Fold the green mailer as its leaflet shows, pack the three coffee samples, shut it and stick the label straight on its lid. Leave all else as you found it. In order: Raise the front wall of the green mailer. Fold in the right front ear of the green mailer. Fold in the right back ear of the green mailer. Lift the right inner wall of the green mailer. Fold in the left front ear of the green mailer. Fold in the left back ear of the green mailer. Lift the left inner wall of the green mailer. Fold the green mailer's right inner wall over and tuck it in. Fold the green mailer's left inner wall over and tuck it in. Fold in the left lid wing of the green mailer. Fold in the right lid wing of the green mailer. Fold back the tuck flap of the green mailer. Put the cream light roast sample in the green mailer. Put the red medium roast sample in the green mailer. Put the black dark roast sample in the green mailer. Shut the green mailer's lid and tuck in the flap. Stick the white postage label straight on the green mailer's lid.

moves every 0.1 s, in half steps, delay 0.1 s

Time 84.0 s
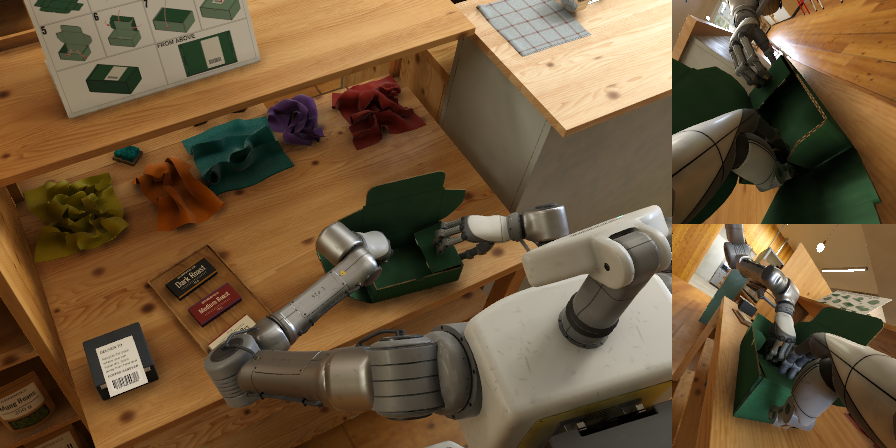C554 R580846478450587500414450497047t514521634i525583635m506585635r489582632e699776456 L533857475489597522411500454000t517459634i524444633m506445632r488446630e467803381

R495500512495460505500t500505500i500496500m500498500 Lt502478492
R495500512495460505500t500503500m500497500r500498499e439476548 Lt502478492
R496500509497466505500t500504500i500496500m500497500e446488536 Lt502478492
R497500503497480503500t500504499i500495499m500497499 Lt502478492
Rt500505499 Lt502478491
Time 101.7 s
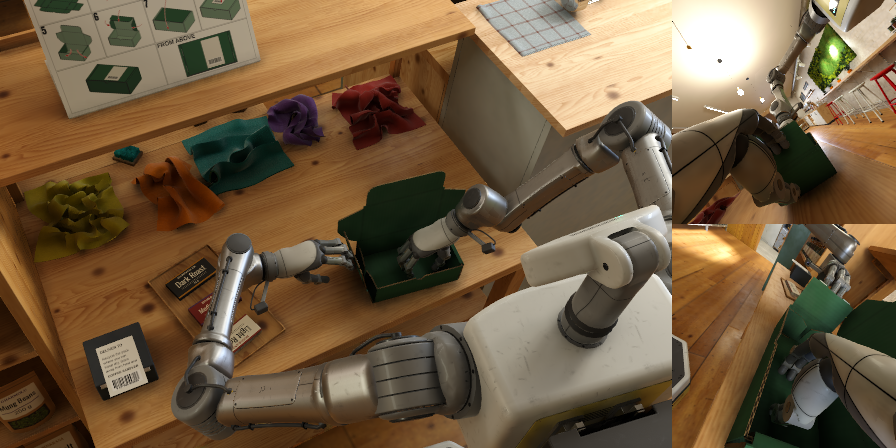C554 R565857473500600500402500481045t514520634i525582635m506581635r489581631e653748482 L514838458568571520432571479054t513485634i525414636m506414635r489414631e457797364

Rm500502501 L566496521m501500500
Ri500502500 L564510522e520516528
L557524519e523518529
L546542516t500499500
L536550511499500504500t500498500i500502500m499501500r500502500
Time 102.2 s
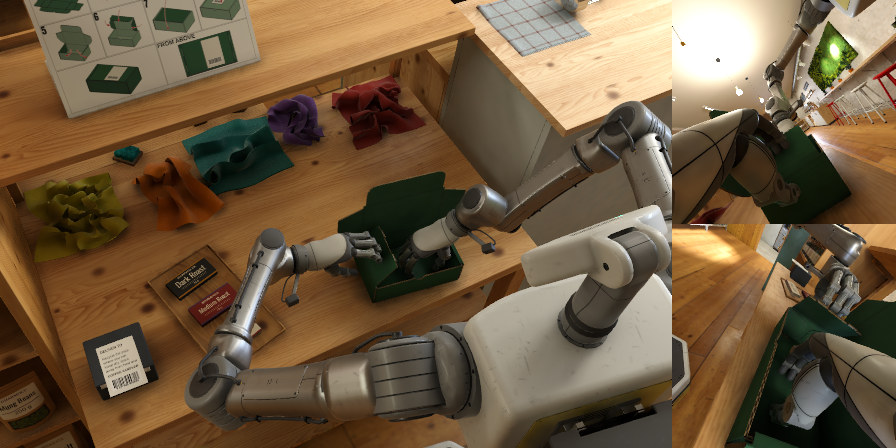C554 R565857473500600500402500481045t514520634i525582635m506581635r489581631e653748482 L531842464568570520433571480054t513485634i525414636m507415635r489414631e463802370

Rm500503502 L523536508496500516500t500497500i500502500
Ri499502501 L512514505491500527500t500492499i500504499m499502500r500506500
Rt500503501 L505500503491500534500t500493499m500502500
Ri499501501 L504496501491500534500t500493499i500504500m500503500r500505500
Rm501503501 L504496501494500522500t500496500i500504500m500504500r500504500
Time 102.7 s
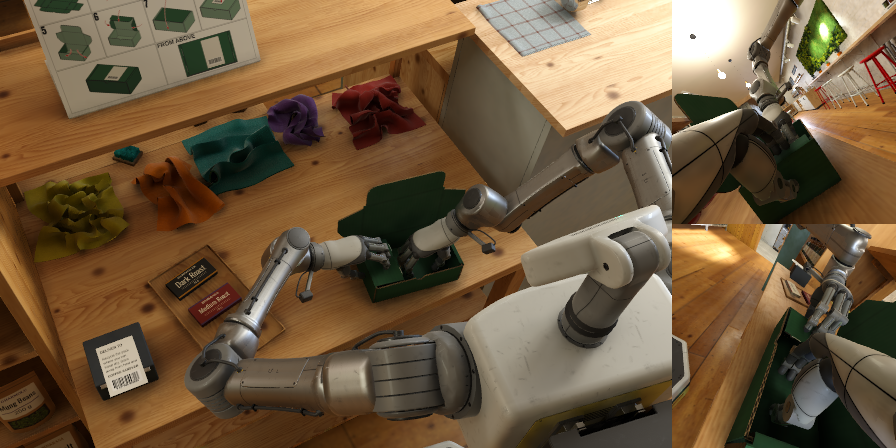C554 R565857473500600500402500481045t514520634i525582636m506581636r489581631e653748482 L534847465553583516420555476046t514479634i525417635m506416635r489419631e461798374

Rt500502500 Lt500496500i500504500
L500500500t500495500i500504500m500503500r500503500
Lt500495499m500503500
Rt500502499i501500500m500502501 Lt500494499i500504500m500504500r500503500
Lt500494499i499505499
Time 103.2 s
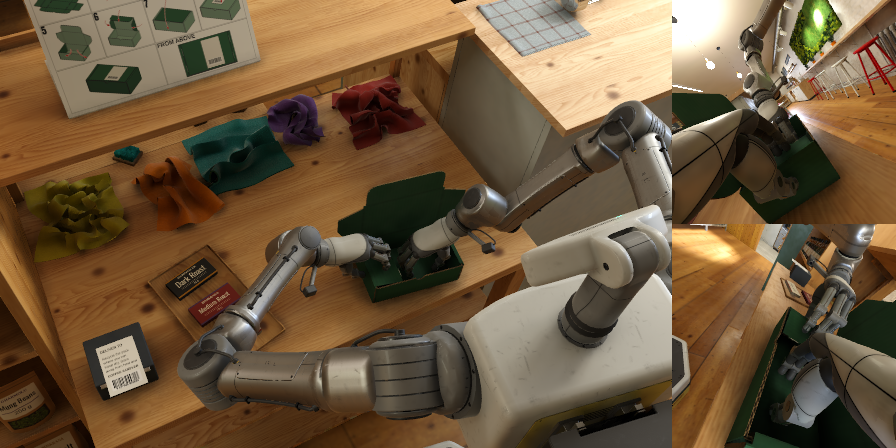C554 R565857473500600500402500481045t514520634i525582636m507582636r489581631e653748482 L534846465548587514417550475040t514476634i525420635m506419635r489424631e458794376

Lt500494499r500502500
Rm500502501 Lt500495499m500503499r500502500
Ri500499500 L502500499499500502500t500495499i500502500
L504504501494500516500t500494499e487474522
L509506502492500529500t500494499m500501500
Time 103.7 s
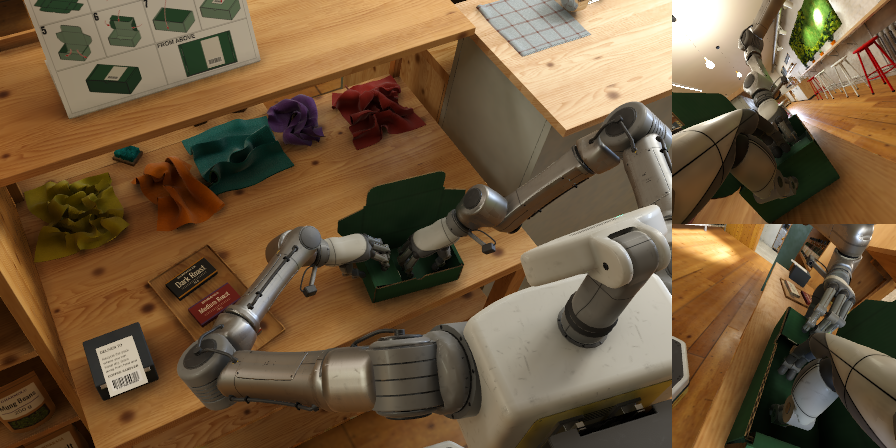C554 R565857473499600500402499481046t514520634i525582636m507581635r489581631e654749482 L534847465546588513416548475037t514475634i524422635m506421635r489426631e458794376

Rt501504500 L511508503491500534500t500495499i500503500m500501500
L511508503489500534500t499495499m500501500r500501500
L511510501489500536500t499496500m500502500
Rm499502501 L511512501489500536500t499496500m500502500
L509514502489500536500t499495500i500502500m500502500
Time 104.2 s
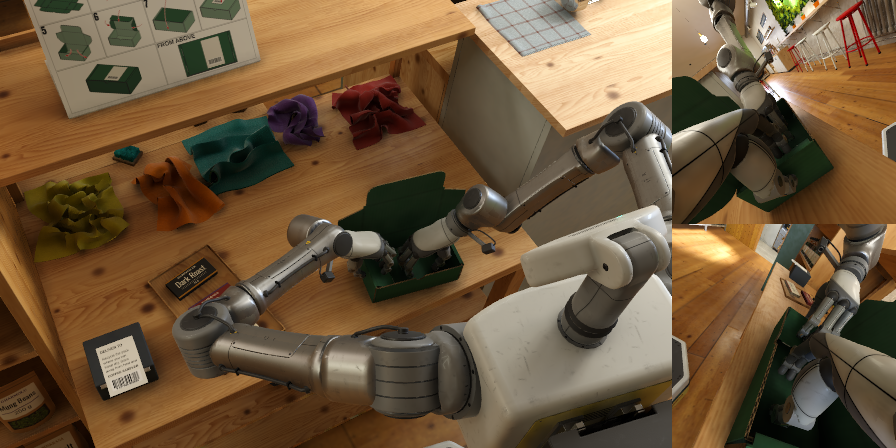C554 R565857473499600500402499481046t514520634i525582635m507581635r489581631e654749482 L534849465517598505406517472033t515473633i525425635m506423635r489427631e455784387

Rt501504501i500498500 L507514502489500534500t499494499m500502500
L504512501492500529500t499493499i500503500m500502500r500501500
L502510501494500524500t499492498i500504499m500503500
Rt501504500 L499508498495500518500t499491498i500504499
Rm500501501 L498506499495500514500t499490497i500505499m500503499r500501500
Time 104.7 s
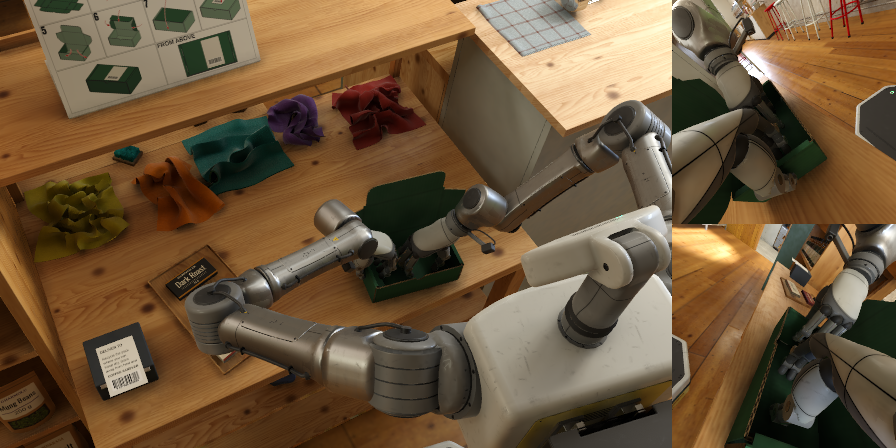C554 R565857473500600500402500481045t514520635i525582635m506582635r489581631e653748483 L534851465489599497405489471026t515469633i525428635m506427635r489428631e459781397

Ri501497500 Lt499490498
L500504500t498491498i499505499m500503499r500501500
Lt498490498i499505499r500502500
L501502502t498489497i499506499m500503500
Ri500497500 L501502502t498488497i500507499
Lt498486496i500508498m500504499r500502500
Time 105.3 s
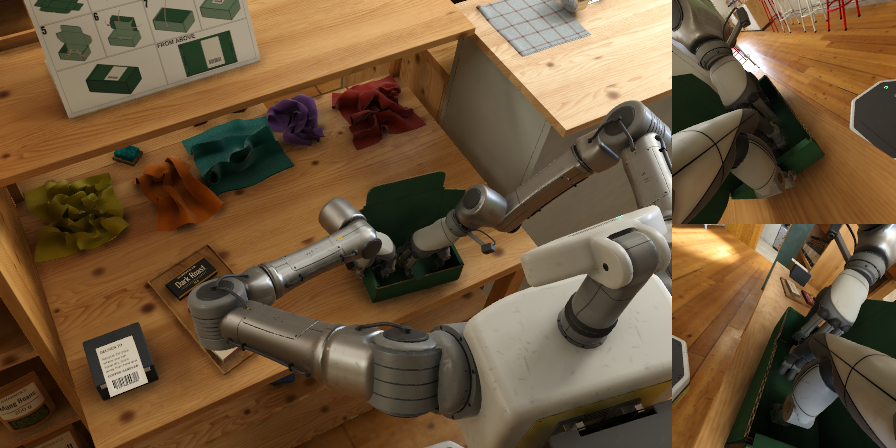C554 R565857473500600500402500481045t514520634i525582636m506582635r489581631e653748482 L533852465486599496405486471020t516466633i525430635m506430634r489431631e460781398

L499504502t498485495i499509498m500504499
Lt498483495m500505499r500502499
Lt498482495i499510498r500503499
Rm500500501 L497504503501500498500t498481494i499510497m500506498
L494504502503500487500t498479493i499512497m500507498r500501500e490496486
Rt501505499 L490502501506500476500t498478492r500501500
Ri499496499 L489500499510500470500t498478492i498513496m500507498r500502500
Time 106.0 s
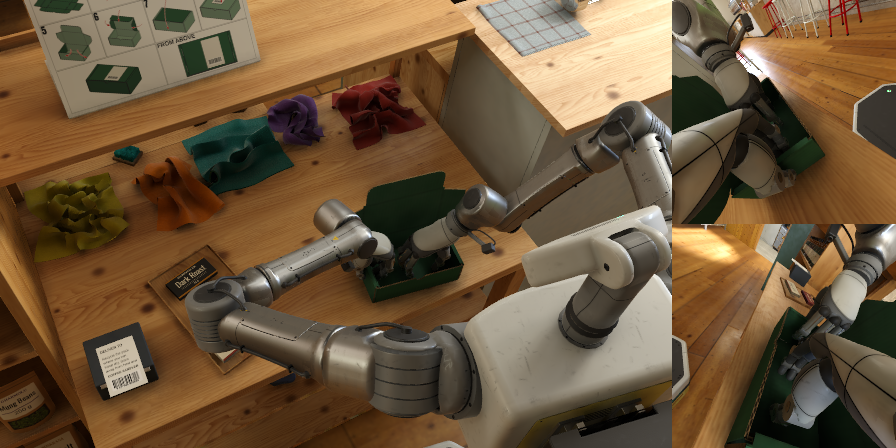C554 R565857473500600500402500481045t514520634i525581636m506581635r489581631e653748482 L533852465495600498404495471018t516465633i525431635m507431635r489432631e457780395

L489500499510500468500t498477492i498514496m499508498
L490498501510500468500t497478492i498516495m499509497r500504499
Ri500499500 L490498501509500466500t497478492i498517494m499510496r500505498
Ri500502501 L490498501511500466500t497477491i498518493m500511495r500506498
Ri500503501 L492498500510498468500t497477491i498517494
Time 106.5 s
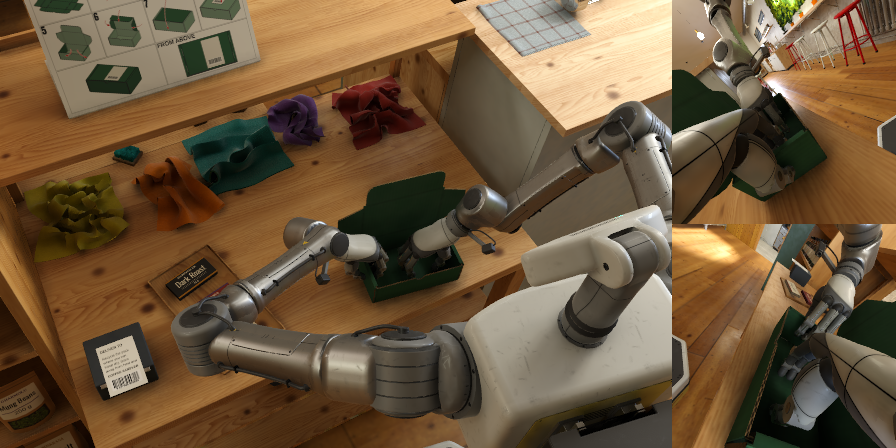C554 R565857473500600500402500481044t514520634i524578635m506582635r489581631e653748482 L532851465521597506406522472011t517461632i525433635m506433635r489434631e454782387

Rt501505500 L492496500510498468500t497477490
Ri501504501 L494494500510500468500t496477491m500506498r500503499
Ri501505501 L496494501507500479500t496476490i498514495m500507498
Ri501506500 Lt496475489i497515494m499508497r500504499
Lt496475488i497517493m499509496
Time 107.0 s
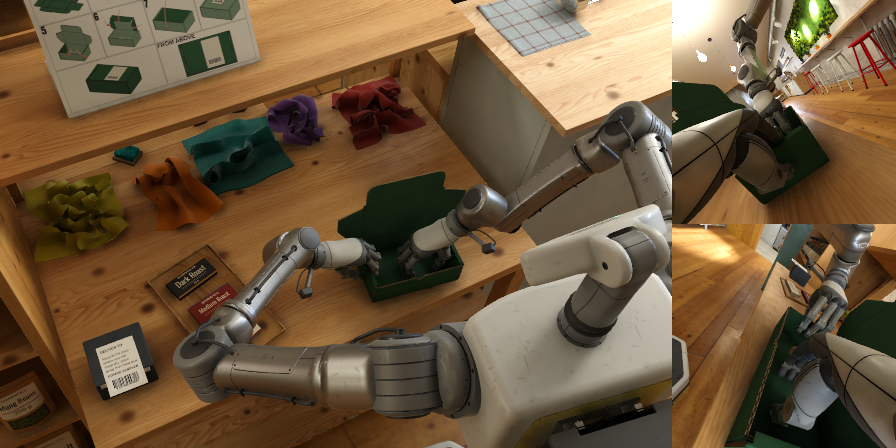C554 R565857473500600500402500481042t514521634i525578635m506582635r489581631e654748482 L530851465543590513414544475005t517458632i525437635m507437634r489435631e456790378

Ri500506501 Lt496475488i497516493r500505498
Ri500503501m501500501 Lt495475488r500506498
Rt500500501m501501501 Lt495475488
Rt500499501 Lt495475488
L502494499500500500500t494475488
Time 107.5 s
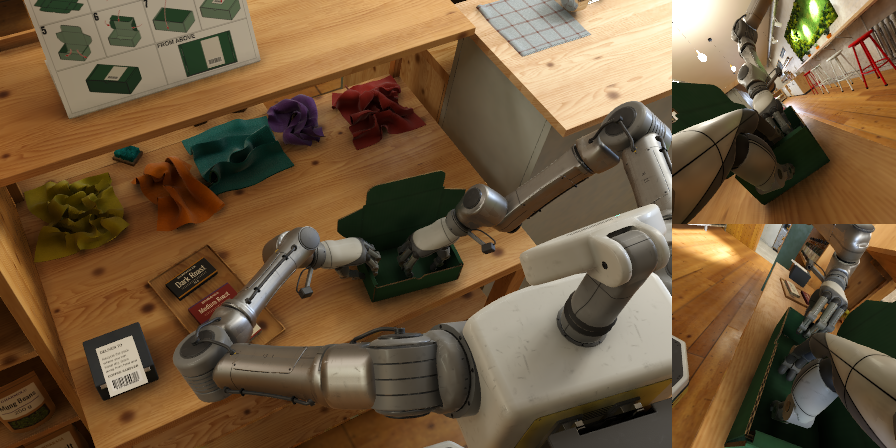C554 R565857473499600500402499481041t514524634i525582635m507580635r489581631e654749482 L530851465542590513414544474005t517458632i524437634m506437634r489436631e456790379

Rt499497501i500501500 L504496501497500511500t494475488
L507498502492500525500t494475488
Rt499496501m500502501 L509500502490498532500t493475489e487452543
Rt499495501 L511502501489498534500t493475489m500509496
L511504501489500534500t493475488m500508496
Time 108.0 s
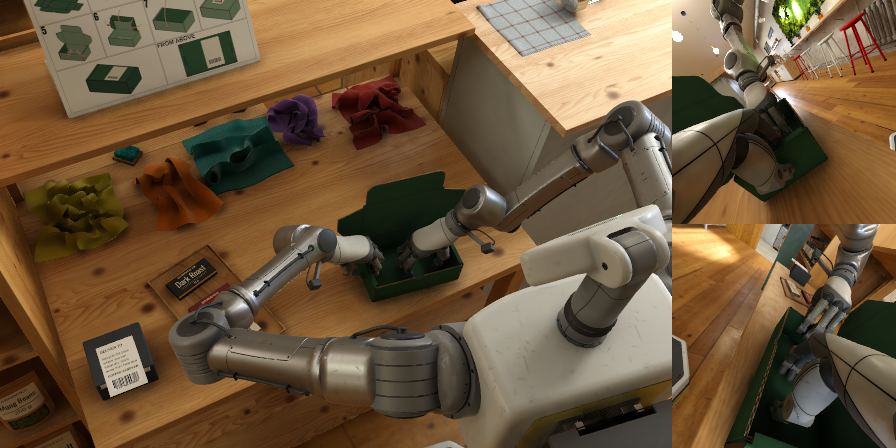C554 R565857473500600500402500481041t514524634i525582635m507580635r489581631e653748482 L531851465525596508408526472004t517458632i524438634m506438634r489437630e454784384

Rt499494501i499501501m500503501 L509506502491500534500t492474488i498514494
Rt499493501 L506506500493500521500t492474488i498513495
Ri500500501 Lt491477490i499511496m500506498r500502500
Rt499492501m500503501 L502506499t491481492i499509497m500504498r500501500
Ri500501500 Lt494487495i499506498m500503499
